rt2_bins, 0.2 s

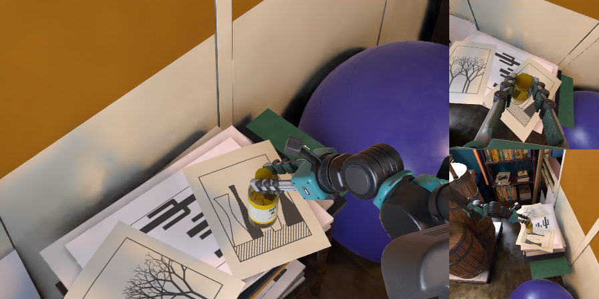R 104 678 809, -25 71 -66, 94 33 0, 31. Camera -405 69 1937, 34 50 -80, 81 -58 -2

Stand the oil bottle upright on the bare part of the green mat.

0 153 146 128 128 128 128 255
